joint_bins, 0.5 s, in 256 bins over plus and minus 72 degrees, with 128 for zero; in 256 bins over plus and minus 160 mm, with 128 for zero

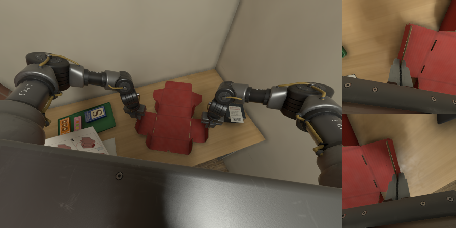R joints 69 22 -103 92 -70 -20 -20, 459 -165 864, 0 -1 -100, -1 -100 1, 2. L joints 74 33 -112 96 -61 -17 -29, 460 257 863, 0 1 -100, -1 -100 -1, 2. Torso joints 885. Base. Head 8 60. Camera 116 9 1564, 49 7 -87, 14 -99 0

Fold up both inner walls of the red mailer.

145 117 119 136 127 140 149 1 137 120 133 139 115 132 147 0 129 128 128 128 128 128
